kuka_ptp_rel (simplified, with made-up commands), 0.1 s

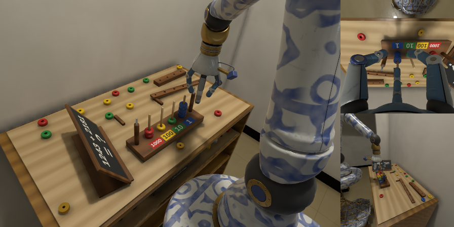R joints 15 11 -21 114 6 55 -98, 382 -207 176, 1 1 -100, 50 86 2, 51, tips 0 -34 146, 29 17 147, -30 17 146. Torso joints 499. Base. Camera 75 305 570, 49 -59 -64, -71 -70 10

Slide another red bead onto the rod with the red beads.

PTP_REL {A1 3.38, A2 3.36, A3 -0.36, A4 -1.99, A5 1.76, A6 -0.97, A7 -4.55}
GRIP(51.1)
